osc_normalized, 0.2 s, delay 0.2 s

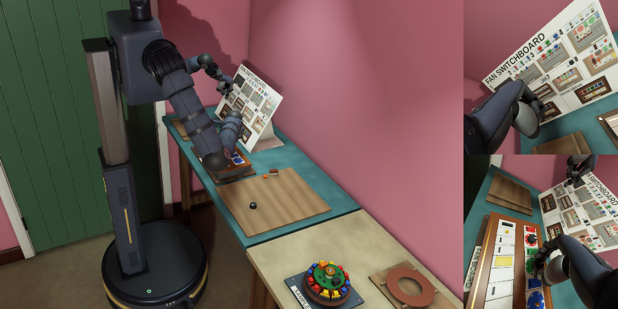R 379 -58 883, 0 0 -100, 49 87 0, 19, tips 15 30 124, 24 63 126, 6 64 125, -10 42 56, -22 42 51. L 465 198 987, 0 0 -100, -99 -11 0, 0, tips 21 -44 80, 18 -46 124, 6 -44 75, -10 -40 66, -22 -39 60. Base. Camera -242 -1384 1853, 35 74 -57, 91 -41 3

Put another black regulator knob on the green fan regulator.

[0.005, -0.004, -0.050, 0.000, 0.000, 0.000, 0.92, 0.000, 0.000, 0.000, 0.000, 0.000, 0.000, 0.000, 0.000, 0.000, 0.000, 0.000, 0.000, 0.000, 0.000, 0.000, 0.000, 0.000, 0.000, 0.000, 0.000, 0.000, 1.00, 0.000, 0.000, 0.000, 0.000, 0.000, 0.000, 0.000, 0.000, 0.000, 0.000, 0.000, 0.000, 0.000, 0.000, 0.000, 0.000, 0.000, 0.000]
